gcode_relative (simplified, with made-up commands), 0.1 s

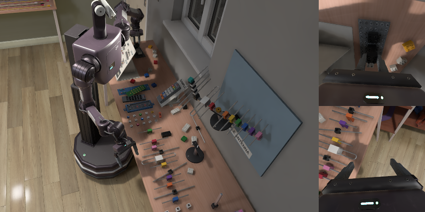R 436 -399 109, 45 -19 -88, -39 -92 0, 110. L -38 712 80, 19 -20 -96, 71 71 0, 30. Base. Camera 797 -1141 1448, -20 66 -73, 92 37 9

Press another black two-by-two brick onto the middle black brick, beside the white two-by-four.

T2 G91 G1 X0.4 Y-0.8 Z0.0 A0.0 B0.0 C0.0 S20.3
